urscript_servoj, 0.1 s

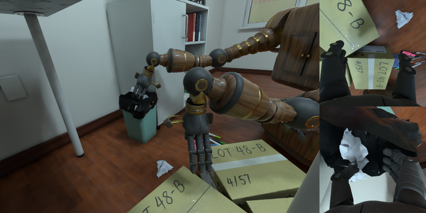R joints 67 -1 31 -10 -72 -77, 858 -259 297, 44 -15 -88, 21 98 -6, 50, tips 0 -35 145, 23 32 147, 0 33 147, -23 33 147. L joints 43 -7 72 -6 -115 93, 659 174 248, 0 0 -100, 0 -100 0, 126, tips 0 76 145, 23 -74 147, 0 -74 147, -23 -74 147. Torso joints 88. Camera 790 538 585, -7 -91 -41, -99 9 -5
servoj([1.1639, -0.0192, 0.5436, -0.1766, -1.2488, -1.3440]) # right
rq_move(155) # right
set_thumb([0.000, -0.035, 0.145]) # right
set_index([0.023, 0.032, 0.147]) # right
set_middle([0.000, 0.033, 0.147]) # right
set_ring([-0.023, 0.033, 0.147]) # right
servoj([0.7580, -0.1280, 1.2521, -0.1029, -2.0106, 1.6176]) # left
rq_move(0) # left
set_thumb([0.000, 0.076, 0.145]) # left
set_index([0.023, -0.074, 0.147]) # left
set_middle([0.000, -0.074, 0.147]) # left
set_ring([-0.023, -0.074, 0.147]) # left
set_torso([0.088])

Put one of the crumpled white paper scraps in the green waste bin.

servoj([1.1518, -0.0204, 0.5694, -0.1764, -1.2544, -1.3439]) # right
rq_move(142) # right
set_thumb([0.000, -0.040, 0.145]) # right
set_index([0.023, 0.037, 0.147]) # right
set_middle([0.000, 0.038, 0.147]) # right
set_ring([-0.023, 0.038, 0.147]) # right
